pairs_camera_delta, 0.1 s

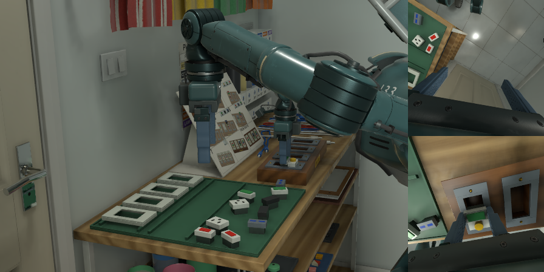R 247 66 1718, 3 97 25, 35 -24 91, 43. L 6 18 1001, 3 97 26, -9 26 -96, 110. Base. Camera 1396, -3 -97 -26

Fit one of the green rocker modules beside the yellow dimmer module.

R: position x=+0 y=+5 z=+1 rotation rx=+0.0 ry=+0.0 rz=+0.1 grip=-10 | base forward=+0 left=+0 turn_left=+0.0
